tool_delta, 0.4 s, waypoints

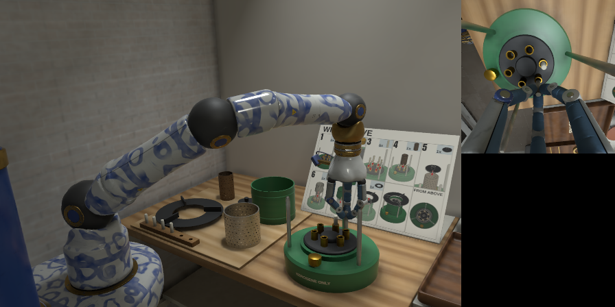R 249 414 863, -1 100 1, 98 1 18, 4, tips 0 -10 146, 9 5 146, -8 5 146. Base. Camera 559, -2 27 96, 100 7 0

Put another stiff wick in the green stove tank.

R500499522500501500496t500511494i486492491m513492492 B500500500
